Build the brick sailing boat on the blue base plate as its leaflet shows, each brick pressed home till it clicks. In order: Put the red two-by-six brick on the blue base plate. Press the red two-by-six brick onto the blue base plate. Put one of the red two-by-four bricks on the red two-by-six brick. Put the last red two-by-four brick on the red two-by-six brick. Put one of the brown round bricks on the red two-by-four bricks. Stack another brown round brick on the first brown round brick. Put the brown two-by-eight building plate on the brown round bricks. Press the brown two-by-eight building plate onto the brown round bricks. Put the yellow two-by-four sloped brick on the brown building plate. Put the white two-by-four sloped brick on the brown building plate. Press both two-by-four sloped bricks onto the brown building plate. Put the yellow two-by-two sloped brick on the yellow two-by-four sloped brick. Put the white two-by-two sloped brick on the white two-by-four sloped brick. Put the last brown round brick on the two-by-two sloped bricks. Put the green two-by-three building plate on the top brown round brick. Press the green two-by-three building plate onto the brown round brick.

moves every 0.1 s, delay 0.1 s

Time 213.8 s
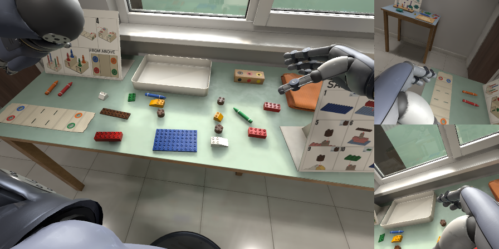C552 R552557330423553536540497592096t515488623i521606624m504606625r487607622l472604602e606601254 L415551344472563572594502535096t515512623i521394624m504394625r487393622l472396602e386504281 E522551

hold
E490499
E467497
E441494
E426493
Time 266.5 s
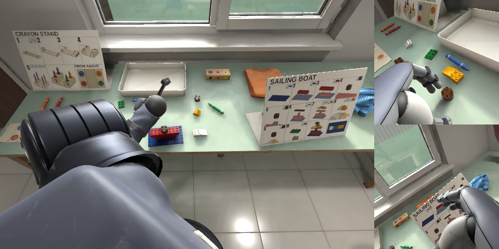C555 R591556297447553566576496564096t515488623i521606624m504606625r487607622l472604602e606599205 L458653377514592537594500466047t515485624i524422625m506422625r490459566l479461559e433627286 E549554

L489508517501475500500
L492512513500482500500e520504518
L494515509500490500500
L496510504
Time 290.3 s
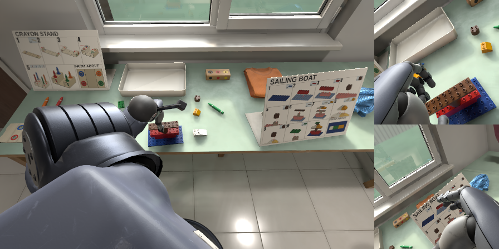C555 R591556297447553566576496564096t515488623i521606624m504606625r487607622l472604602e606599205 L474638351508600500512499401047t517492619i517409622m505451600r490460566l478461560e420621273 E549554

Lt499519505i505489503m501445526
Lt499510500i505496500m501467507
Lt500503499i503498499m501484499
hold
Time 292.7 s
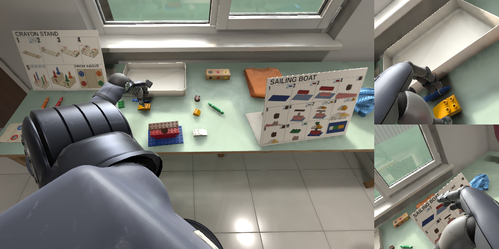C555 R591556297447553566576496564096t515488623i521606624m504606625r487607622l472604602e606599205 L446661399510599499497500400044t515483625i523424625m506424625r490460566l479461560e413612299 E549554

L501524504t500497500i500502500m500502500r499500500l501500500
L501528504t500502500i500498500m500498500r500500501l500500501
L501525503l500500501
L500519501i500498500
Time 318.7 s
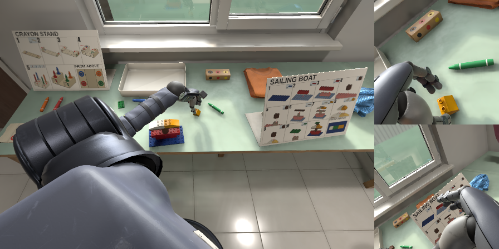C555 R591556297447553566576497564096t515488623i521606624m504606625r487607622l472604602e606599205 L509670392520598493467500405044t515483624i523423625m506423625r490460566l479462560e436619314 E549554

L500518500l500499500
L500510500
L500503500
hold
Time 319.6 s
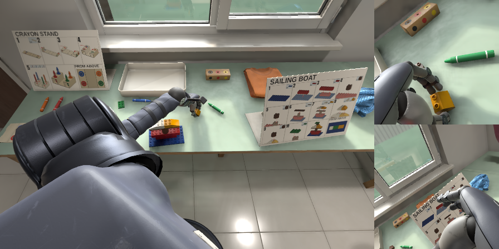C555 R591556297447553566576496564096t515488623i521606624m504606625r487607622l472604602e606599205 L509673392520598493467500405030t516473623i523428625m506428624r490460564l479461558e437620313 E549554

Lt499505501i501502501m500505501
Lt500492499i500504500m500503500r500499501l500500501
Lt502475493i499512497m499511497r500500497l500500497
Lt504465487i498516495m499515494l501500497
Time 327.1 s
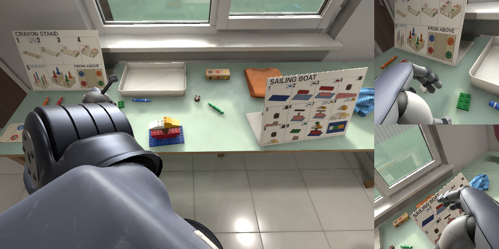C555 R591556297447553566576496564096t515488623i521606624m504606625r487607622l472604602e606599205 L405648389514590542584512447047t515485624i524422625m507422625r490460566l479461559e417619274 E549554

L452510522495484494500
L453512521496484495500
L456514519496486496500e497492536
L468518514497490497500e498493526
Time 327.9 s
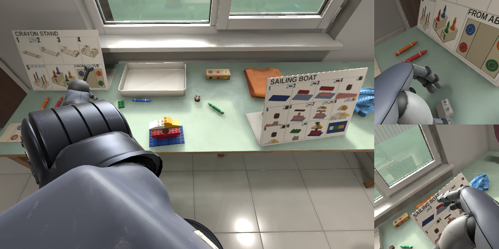C555 R591556297447553566576496564096t515488623i521606624m504606625r487607622l472604602e606599205 L380658399512591539596500472047t515485624i524422625m507422625r490460566l479461559e416616294 E549554

hold
L499508502
L497517504t500495500i499502500m499502500
L497524504t500499500i500501500m500501500
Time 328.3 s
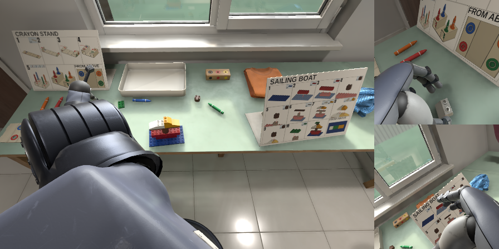C555 R591556297447553566576496564096t515488623i521606624m504606625r487607622l472604602e606599205 L379663401512591539596500472044t515482624i524423625m506423625r490460566l479461559e417616296 E549554

L497527504t500496500i500502500m500502500
L498524502t500501500i500500501m500500501
L499518501i499500500
L500509500i500499500
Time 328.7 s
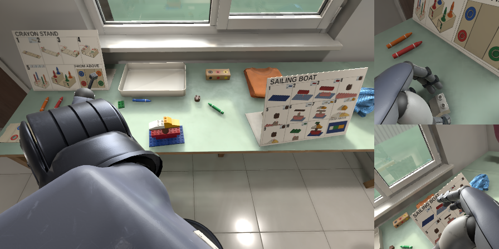C555 R591556297447553566576496564096t515488623i521606624m504606625r487607622l472604602e606599205 L379672401512591539596500472044t515482624i524423626m506423626r490460566l479461559e420617298 E549554

hold
hold
L500501500i500501500m500501500
Lt501495500i500503500m500503499
Lt501489499i499506499m500506498r500500497l500500498
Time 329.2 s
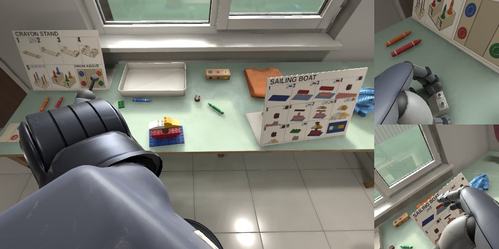C555 R591556297447553566576496564096t515488623i521606624m504606625r487607622l472604602e606599205 L379673401511591539596500472040t515480624i524425625m506425625r490460566l479461559e420617299 E549554

Lt501484498i499508499m500509498l501500497
Lt501484496i499509498m500509498r500500497
Lt502477492i499513497m499513496r500500497l501499497
Lt503471489i499516496m499515495
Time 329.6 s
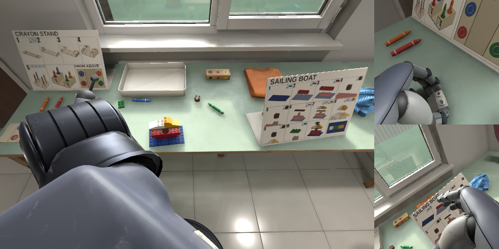C555 R591556297447553566576496564096t515488623i521606624m504606625r487607622l472604602e606599205 L379673401511591539596500472026t516471623i523430625m506430624r490460562l479461556e420617299 E549554

Lr500500497l500500498
Lt503470488i499517495m500516494r500500497l500500498
Li498517495m500517494l500500498
Lr500499498l500499498
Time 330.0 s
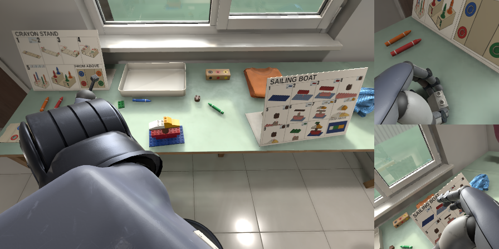C555 R591556297447553566576496564096t515488623i521606624m504606625r487607622l472604602e606599205 L379673401511591539596500472025t516472623i524431625m507431624r490460559l479460553e420617299 E549554

L500497499r500499498l500499498
L502486499
L506474497500501500500
L518466491502507502500t503469487m499516494r499499499l500499499e491500475
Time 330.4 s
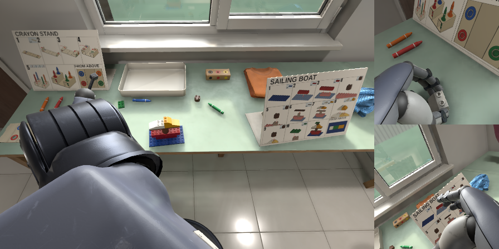C555 R591556297447553566576497564096t515488623i521606624m504606625r487607622l472604602e606599205 L381665400512591539596501471025t516472623i523431625m507432624r490459557l478459551e419617297 E549554

L531467483505513504500e491503461
L541473478507516505500e496506454
L546480476508517505500e501506453
L548484475508518505500e502503454
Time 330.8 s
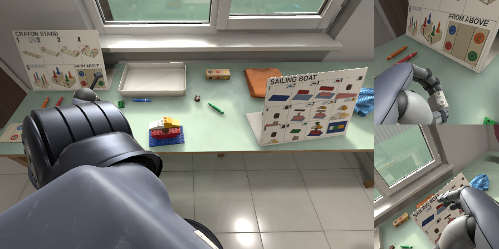C555 R591556297447553566576496565096t515488623i521606624m504606625r487607622l472604602e606599205 L396655393514589544588510453025t516472623i523431625m507431624r490458556l478458551e418619279 E549554

L548486475508519505500e502499457
L549487476506519505500e499495461
L549486476505519505500e495491466
L548486476502520503500
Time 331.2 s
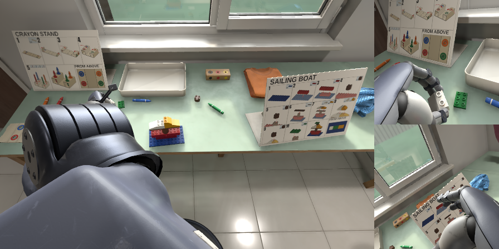C555 R591556297447553566576496565096t515488623i521606624m504606625r487607622l472604602e606599205 L416649383519586548571522433025t516472623i523431625m507431624r490458556l478458551e418618263 E549554

L548486476500520501500
L548486477497520500500
L548486478494520500500
L548485478492520499500
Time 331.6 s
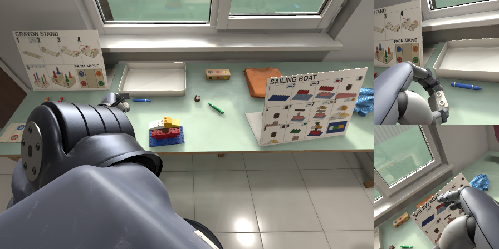C555 R591556297447553566576496565096t515488623i521606624m504606625r487607622l472604602e606599205 L437643373530588538549520415025t516472623i523431625m507431624r490458556l478458551e410610256 E549554

L548485478491519498500e472474513
L549487478490518498500e475477519
L549489479490518499500e480483524
L547495479492516499500e488491524
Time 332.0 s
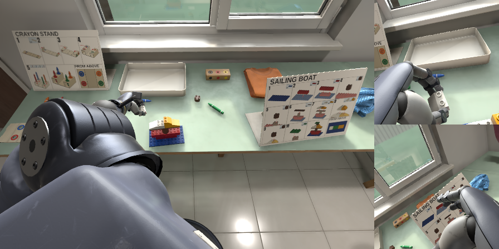C555 R591556297447553566576496564096t515488623i521606624m504606625r487607622l472604602e606599205 L458637363539591517525507404025t516472623i523431625m507431624r490458556l478458551e401601263 E549554

L543504481493514499500e496500519
L528514487e503505509
L513520494499503500500e506507500
L503515498500501500500e504505497
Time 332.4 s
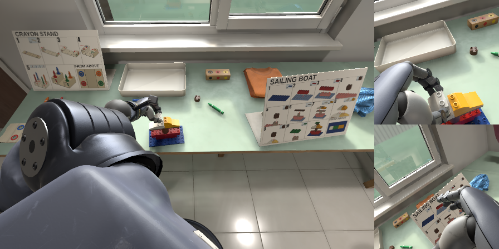C555 R591556297447553566576497564096t515488623i521606624m504606625r487607622l472604602e606599205 L470642357540591507513502401025t516472623i523431625m507431624r490458556l478458551e401603267 E549554

hold
L500500500
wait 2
L501501500500500501500
L502502501
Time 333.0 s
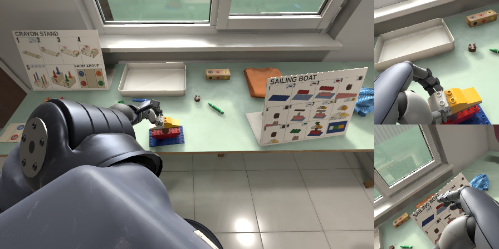C555 R591556297447553566576496564096t515488623i521606624m504606625r487607622l472604602e606599205 L470643357540591506512501401025t516472623i523431625m507431624r490458556l478458551e401603267 E549554

L502502502500500501500
L501502501
L500502500500500501500
L500503500
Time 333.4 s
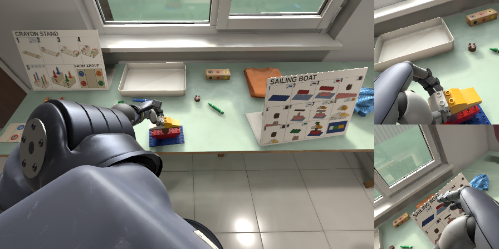C555 R591556297447553566576496564096t515488623i521606624m504606625r487607622l472604602e606599205 L471644357539592506512502401025t516472623i523431625m507431624r490458556l478458551e402604268 E549554

L500506499
L499509499
L498512498
L498515498
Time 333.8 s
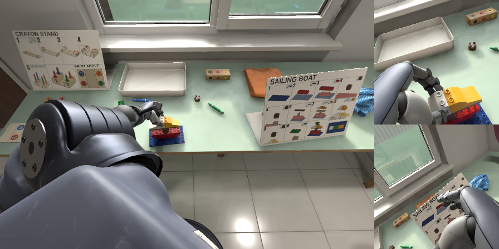C555 R591556297447553566576496564096t515488623i521606624m504606625r487607622l472604602e606599205 L471646357539592507512502401025t517472623i523431625m507431624r490458556l478458551e403605267 E549554

hold
hold
L499512499
hold
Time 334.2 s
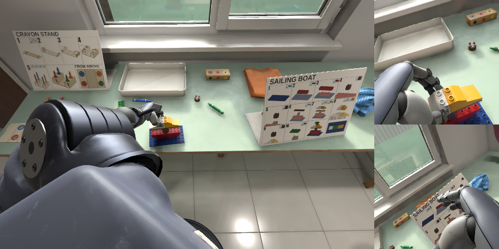C555 R591556297447553566576496564096t515488623i521606624m504606625r487607622l472604602e606600206 L471646358539592508512503401025t517471623i523431625m507431624r490458556l478458551e403605267 E549554

L499511499t501472489i498516496m498515495r500499500
L500506500t501476492i499514497m498513496
L500501501t500483495i499510498m499510497
L500500501t500494498i500504499m500504499
Lt501499500i500499500m501500500r500501500
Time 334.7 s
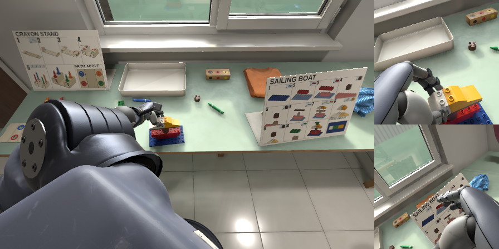C555 R591556297447553566576496564096t515488623i521606624m504606625r487607622l472604602e606599205 L471646357539592507512502401026t517472623i524431625m506431624r490457556l478458551e403605267 E549554

Lt501500500i500498500m501498500
Lt501501500i500497500m501497500
Lm500498500
L501498501t500505500i500496500m500496500l500500501
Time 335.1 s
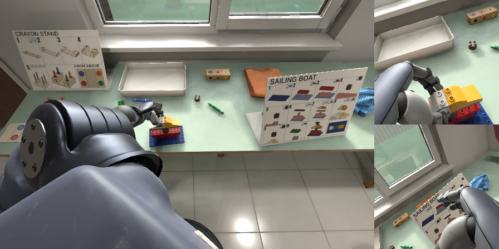C555 R591556297447553566576496564096t515488623i521606624m504606625r487607622l472604602e606599205 L471646357539592506512502401031t518474623i524428625m508428625r490458556l478458551e403605267 E549554

L502487502t499508500i500496500m499496500r500502503l500501501
L505476506500498500500t498507500r500501506l501502505
L515478518502490500500t498506500i500497500m499497500r500501505l501501503e515518524
L525488532504482499500t499504501l501501505
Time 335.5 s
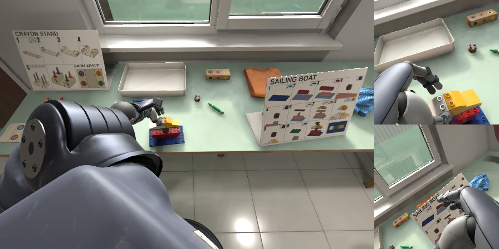C555 R591556297447553566576496564096t515488623i521606624m504606625r487607622l472604602e606599205 L474639361538592510518503402043t516482623i524423625m507424625r490460561l478460554e405608273 E549554

L531500540505477497500m500498501r500500502l500501504
L533509541505474496500t499501501r500500502l500501504
L533513540504473496500r500500502l500500502e570538527
L533514539503473497500r500500502l501500501e572528528
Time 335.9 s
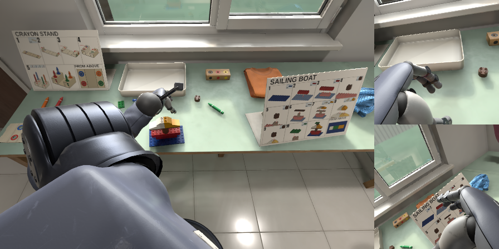C555 R591556297447553566576497564096t515488623i521606624m504606625r487607622l472604602e606599205 L485640376537589527548507413048t515485625i524422625m507422626r490460563l478461559e431626285 E549554

L533514540501472497500r500500502e575519531
L534515541498472497500r500500502e576509535
L534515541496473498500e575498539
L534515541495474499500e571487543
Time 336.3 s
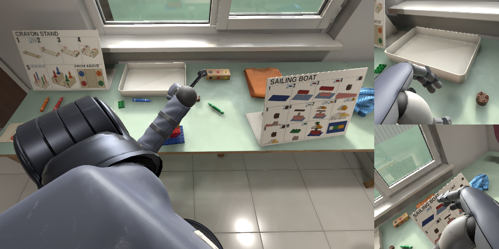C555 R591556297447553566576496564096t515488623i521606624m504606625r487607622l472604602e606599205 L500647396525588540582503443048t515485625i524422625m507422626r490460566l479461559e463630300 E549554

L532515539494475500500e558477548
L529516536495478501500e551470547
L520518528497484501500e538473534
L513521516498491500500
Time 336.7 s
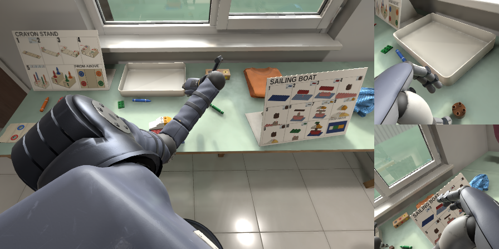C555 R591556297447553566576497564096t515488623i521606624m504606625r487607622l472604602e606599205 L511654411512591540596500471048t515485625i524422625m507422626r490460566l479461559e484620318 E549554

L506515507
L502506501
L500501499500500500500
hold
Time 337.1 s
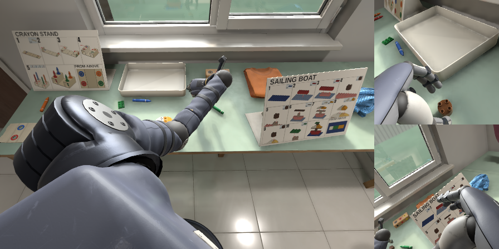C555 R591556297447553566576496564096t515488623i521606624m504606625r487607622l472604602e606599205 L513658413511591540597500474048t515485625i524422625m507422626r490460566l479461559e488617321 E549554

hold
L498509502t500498500i500501501m500502500
L496517504t500495499i500502500m500503499r500500499
L496524505t500499500i499500500m500501500r500499500
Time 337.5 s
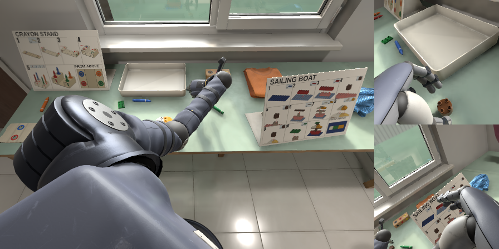C555 R591556297447553566576496564096t515488623i521606624m504606625r487607622l472604602e606599205 L512662414510591539597500474044t515483625i524423626m507423625r490460566l479461559e487617321 E549554

L497527505i500501500
L498525502r500500501
L499518500
L500509500
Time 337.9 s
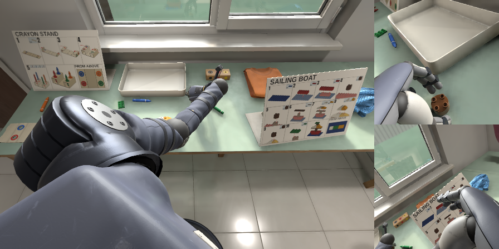C555 R591556297447553566576497564096t515488623i521606624m504606625r487607622l472604602e606599205 L511673415510591539597500474045t515483625i524424626m507423626r490460566l479461559e488616322 E549554

L500503500
hold
Lt500498500i500501500m500501500
Lt501494499i500503499m500503499r500500499
Lt501488498i499506499m499506498r500500497l500500498
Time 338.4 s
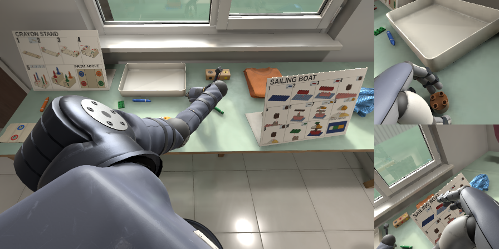C555 R591556297447553566576496564096t515488623i521606624m504606625r487607622l472604602e606599205 L512673415510591540597500474039t515479624i524426625m507425625r490460566l479461559e489616322 E549554

Lt502478495i499511498m499511497l500500497
Lt503469490i498516497m499515496r500500497
Lt503472489i499516496m500515495r500500497l501499497
Lt502472489i498517496m500516495r500500497
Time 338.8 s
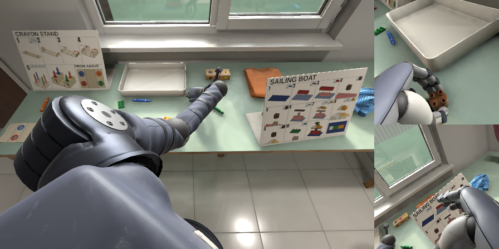C555 R591556297447553566576496564096t515488623i521606624m504606625r487607622l472604602e606599205 L512673415510591540597500474024t516470623i524431625m506431624r490460562l479460555e489616323 E549554

Lt502472488i498518495m500516494r500500497l501499498
Lt502471488r500500497l500500498
Ll500500498
Lr500499497l500500498
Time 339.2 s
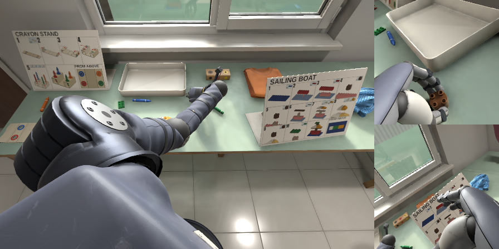C555 R591556297447553566576496564096t515488623i521606624m504606625r487607622l472604602e606599205 L512673415510591540597500474024t516470623i523432625m506431624r490460559l479460553e489616322 E549554

L500498500
L499487499
L497475496500501500500m500516495r499499499l500499499
L492468488500507500500
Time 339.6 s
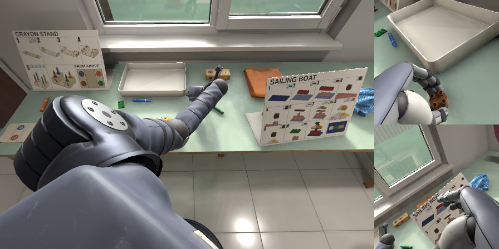C555 R591556297447553566576497565096t515488623i521606624m504606625r487607622l472604602e606599205 L511666414511591539596500473024t516470623i523432625m506431624r490459557l479459551e487617321 E549554

L486466480500514500500
L479468472500519500500i498516495r500498499l500499500
L475471466500521501500t503472488m499515494e446521471
L473475462500523501500
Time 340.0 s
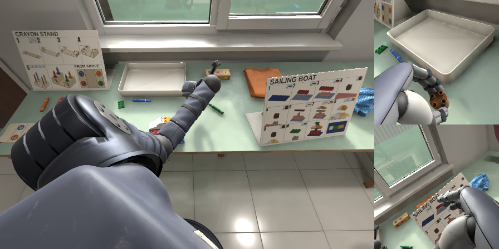C555 R591556297446553566576497565096t515488623i521606624m504606625r487607622l472604602e606599205 L504654404520591536587501451024t516470623i524432625m506431625r490457556l478458551e469627310 E549554

L473477461500525501500
L472477461500526501500
L472477461500526500500e435495472
L473477460500526500500e434488472
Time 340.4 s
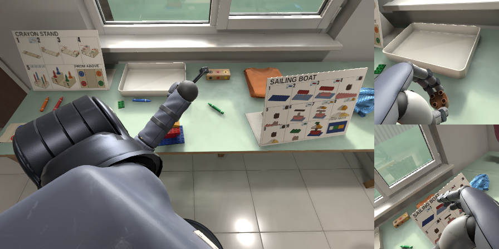C555 R591556297446553566576497565096t515488623i521606624m504606625r487607622l472604602e606599205 L493644386530592527564501423023t516470623i524432625m506431625r490457556l478458551e444629297 E549554

L473477460500526500500e436481471
L473478461500525500500e439476469
L473479461501524500500e442470467
L474485461501522500500
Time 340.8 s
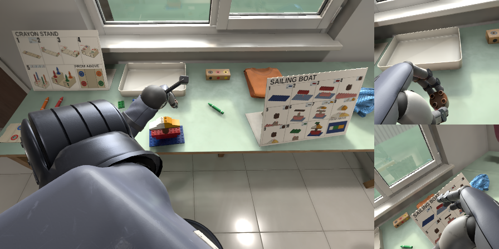C555 R591556297446553566576497565096t515488623i521606624m504606625r487607622l472604602e606599205 L480634367538592514528503404023t516470623i524432625m506431625r490457556l478458551e418619283 E549554

L475494462500519500500
L482506472500512500500
L491516486
L498516497
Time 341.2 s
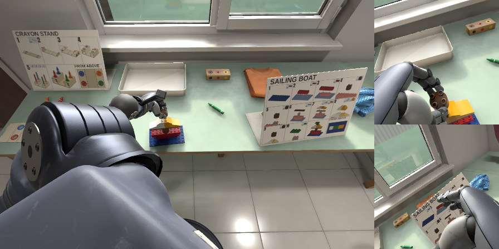C555 R591556297447553566576496565096t515488623i521606624m504606625r487607622l472604602e606599205 L474636357539592508514503401023t516470623i524432625m506431625r490457556l478458551e407609269 E549554

L500509500t502473489i498515495
hold
hold
hold
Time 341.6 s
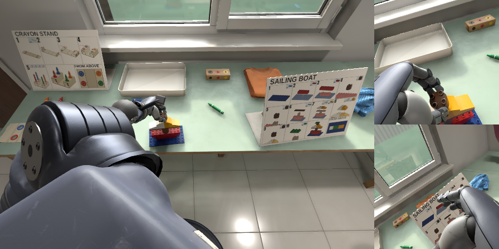C555 R591556297447553566576496565096t515488623i521606624m504606625r487607622l472604602e606599205 L474638357539592508514503401023t516470623i524432625m506431625r490457556l478458551e407609267 E549554

hold
L500501501500500502500
L500502502500499503500
hold
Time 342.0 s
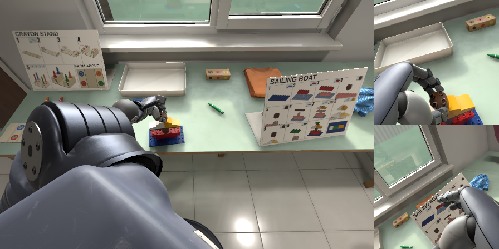C555 R591556297447553566576496564096t515488623i521606624m504606625r487607622l472604602e606599205 L474639357537592508514503401023t516470623i524432625m506431625r490457556l478458551e407610268 E549554

L500502500499500501500
L500503500
L500504500
L500506500
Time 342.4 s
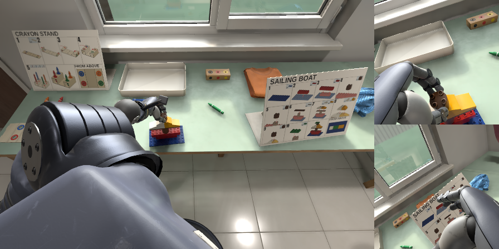C555 R591556297447553566576496564096t515488623i521606624m504606625r487607622l472604602e606599205 L474640357536593508514503401023t516470623i524432625m506431624r490457556l478458551e408610269 E549554

L499508499
L499511499
L498513499t502471488i498516495m500515494
L498511499
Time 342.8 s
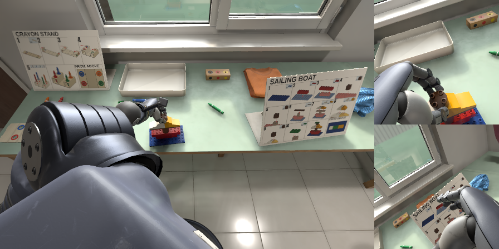C555 R591556297447553566576496564096t515488623i521606624m504606625r487607622l472604602e606599206 L474641358537593509514504401023t517470623i524432625m506432624r490457556l478458551e408611268 E549554

hold
L499510499
Lt502470488
L499509499t501473489i498515496m499514495
L500505500t501478492i498512497m499511497
L500501500t500485495i498509498m500508498
L500500501t500495499i499503499m500503499
